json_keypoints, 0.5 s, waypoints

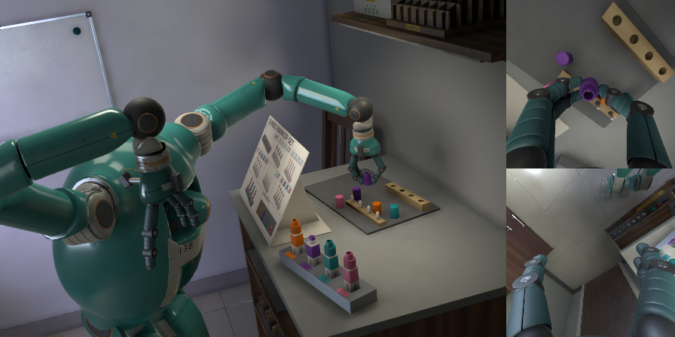R 307 -314 346, 0 0 -100, 0 100 0, 126, tips 0 -75 146, 12 74 147, -12 74 147. L 486 504 104, 0 13 -99, 99 -13 -2, 20, tips 0 19 145, 12 -19 147, -12 -18 146. Base. Camera 861 -1082 832, -40 84 -37, 92 37 -14
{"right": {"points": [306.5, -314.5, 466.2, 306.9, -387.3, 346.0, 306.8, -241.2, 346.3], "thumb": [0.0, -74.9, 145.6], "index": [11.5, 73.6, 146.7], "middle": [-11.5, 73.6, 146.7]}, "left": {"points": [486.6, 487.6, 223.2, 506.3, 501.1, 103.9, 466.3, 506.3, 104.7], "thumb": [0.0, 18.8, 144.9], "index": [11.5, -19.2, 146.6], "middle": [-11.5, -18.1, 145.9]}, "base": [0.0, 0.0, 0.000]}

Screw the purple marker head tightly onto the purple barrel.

{"right": {"points": [306.5, -314.8, 466.0, 306.9, -387.5, 345.8, 306.8, -241.4, 346.2]}, "left": {"points": [488.9, 307.6, 258.9, 489.6, 325.7, 139.6, 467.0, 314.0, 140.4], "thumb": [0.0, 13.1, 143.0], "index": [11.5, -13.5, 144.8], "middle": [-11.5, -14.4, 144.9]}, "base": [-0.1, 0.1, 0.000]}
